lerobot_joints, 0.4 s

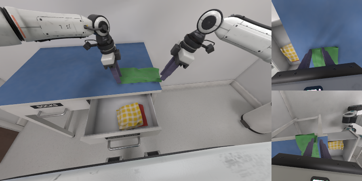R joints 87 54 -78 101 99 -82 -27, 492 -199 810, 10 33 -94, -96 29 0, 26. L joints 107 14 -113 72 -63 72 137, 537 39 777, -1 -14 -99, 100 -7 0, 44. Torso joints 185. Base. Head -7 52. Camera 145 -9 1148, 62 -7 -78, -12 -99 0
{"right_j1.pos": 86.7, "right_j2.pos": 54.4, "right_j3.pos": -77.7, "right_j4.pos": 100.7, "right_j5.pos": 98.9, "right_j6.pos": -81.9, "right_j7.pos": -26.7, "right_grip.pos": 20, "left_j1.pos": 106.5, "left_j2.pos": 13.9, "left_j3.pos": -112.9, "left_j4.pos": 71.9, "left_j5.pos": -62.8, "left_j6.pos": 71.9, "left_j7.pos": 136.6, "left_grip.pos": 34, "t1.pos": 185.3, "forward.pos": 0.0, "left.pos": 0.0, "turn_left.pos": 0.0, "pan.pos": -6.9, "tilt.pos": 51.7}

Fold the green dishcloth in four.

{"right_j1.pos": 85.2, "right_j2.pos": 53.8, "right_j3.pos": -78.2, "right_j4.pos": 100.8, "right_j5.pos": 97.6, "right_j6.pos": -80.2, "right_j7.pos": -26.5, "right_grip.pos": 20, "left_j1.pos": 106.9, "left_j2.pos": 14.6, "left_j3.pos": -113.0, "left_j4.pos": 73.9, "left_j5.pos": -63.1, "left_j6.pos": 71.3, "left_j7.pos": 137.8, "left_grip.pos": 34, "t1.pos": 185.3, "forward.pos": 0.1, "left.pos": 0.0, "turn_left.pos": 0.0, "pan.pos": -6.9, "tilt.pos": 51.7}
